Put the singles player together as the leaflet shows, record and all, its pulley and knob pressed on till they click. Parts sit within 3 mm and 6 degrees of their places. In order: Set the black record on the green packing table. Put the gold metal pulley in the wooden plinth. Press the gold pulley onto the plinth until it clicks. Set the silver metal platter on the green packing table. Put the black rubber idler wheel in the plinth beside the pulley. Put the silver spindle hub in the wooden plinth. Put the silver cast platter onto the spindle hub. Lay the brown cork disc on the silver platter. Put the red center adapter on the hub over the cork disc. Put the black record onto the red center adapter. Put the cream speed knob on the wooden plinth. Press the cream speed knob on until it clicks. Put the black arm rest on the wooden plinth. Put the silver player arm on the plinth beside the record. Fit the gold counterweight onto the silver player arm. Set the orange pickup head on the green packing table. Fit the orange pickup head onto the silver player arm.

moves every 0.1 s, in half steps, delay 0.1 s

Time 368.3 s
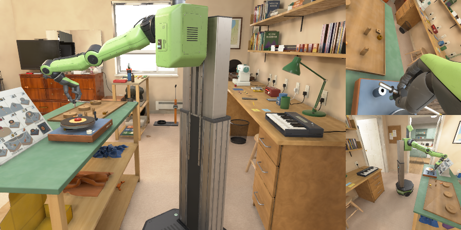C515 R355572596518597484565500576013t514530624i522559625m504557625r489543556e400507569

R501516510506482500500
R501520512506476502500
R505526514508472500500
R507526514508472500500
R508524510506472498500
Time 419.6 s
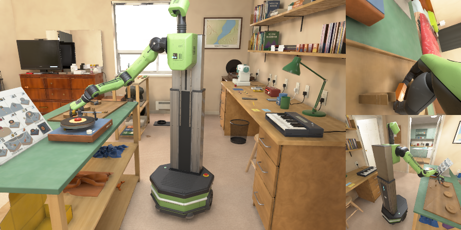C515 R334611646471586542419500442021t515522624i515572625m507544572r490540563e413554697

Rt501513498i502487498m500500497
Rt500508499i501492499m500500497r500500497
R500498500m500500497r500501497
R500486500m500500497
R500474500502500502500m500500497r500501498
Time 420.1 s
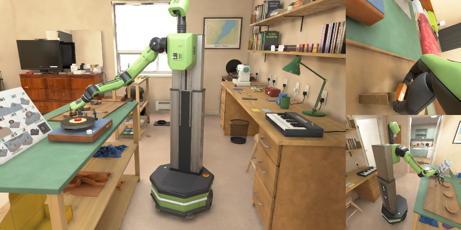C515 R334611646471586542419500442021t515522625i515572625m507544568r490541559e413554697

R500464500504500504500
R502460498504502504500m500501498r500501498
R500448498504504504500
R500434496506506504500
R498422496504512504500
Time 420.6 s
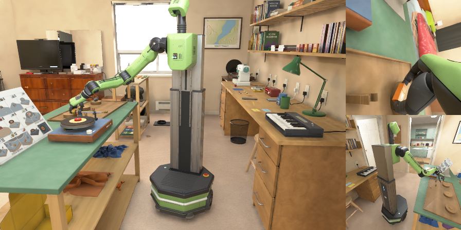C515 R334602646469584544418499443022t515522625i515572625m507544564r490542556e411552699

R500416496502518502500
R508424498502518500500
R518438499500516500500t501510498i502490498m500500499r500501500
R532456500498514500500t501512497i502488497
R542470502498514498500t500508498i501492498
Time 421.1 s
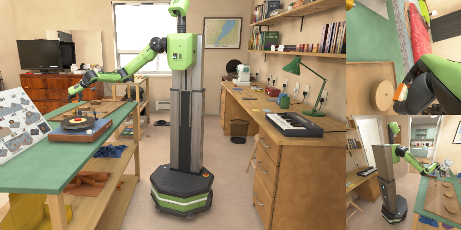C515 R336583645473582550411499454022t515522625i515572625m507545564r490543556e407547697

R546484502498512498500t501510498i501490498
R544492502496508498500t501513497i501488498
R534496502498506500500t501511498i501490499
R522498503498504498500t501508499i501492499
R512498499t500508499
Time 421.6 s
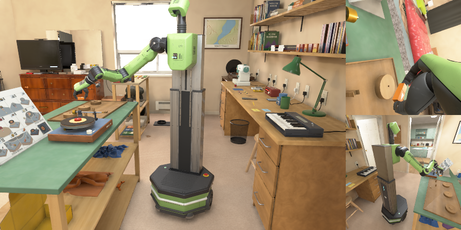C515 R347578646478584550407498462021t515522624i515572625m507545563r490543556e408548699

hold
R500500500500500500500
hold
hold
B506500506
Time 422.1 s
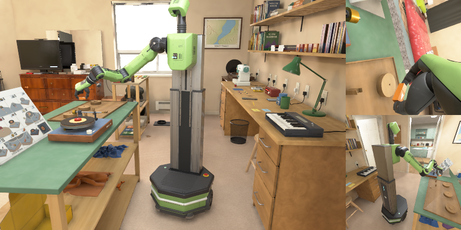C515 R348578646479584550407498463022t515522624i515572626m507545563r490543556e408548699

B518500517
B531501530
R499502488 B542501541
B552502550
R502500496 B560503557
